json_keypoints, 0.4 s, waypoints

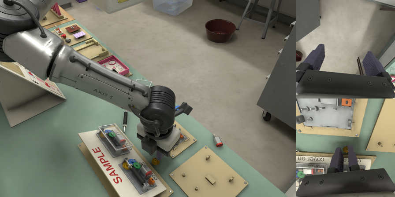R 547 -301 42, 0 0 -100, 97 25 0, 15. L 625 384 253, 0 0 -100, 0 -100 0, 94. Camera 786 -500 571, -56 41 -72, 62 79 -3
{"right": {"points": [547.0, -300.7, 161.7, 530.0, -305.3, 41.7, 563.8, -296.5, 41.7]}, "left": {"points": [625.3, 383.9, 372.9, 625.3, 326.8, 252.9, 625.2, 440.8, 252.8]}}

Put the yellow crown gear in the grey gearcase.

{"right": {"points": [548.5, -300.7, 136.7, 531.4, -305.3, 16.7, 565.3, -296.5, 16.7]}, "left": {"points": [625.3, 384.0, 372.9, 625.3, 327.0, 252.9, 625.2, 441.0, 252.9]}}
